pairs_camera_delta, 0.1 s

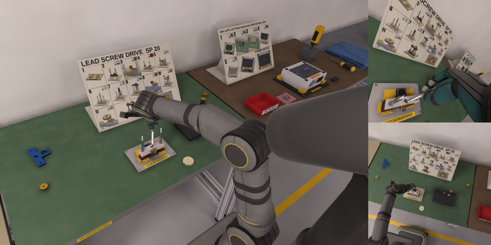R -113 17 919, -8 74 66, 15 -65 75, 2, tips 13 33 104, 20 46 105, 5 48 105. Base. Camera 788, 9 -74 -66

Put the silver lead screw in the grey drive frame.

position x=-2 y=+1 z=+3 rotation rx=+0.1 ry=+0.0 rz=+0.0 grip=-2 thumb thumb_x=+1 thumb_y=+4 thumb_z=-1 index index_x=-1 index_y=-3 index_z=-1 middle middle_x=+1 middle_y=-2 middle_z=-1 | base forward=+0 left=+0 turn_left=+0.0
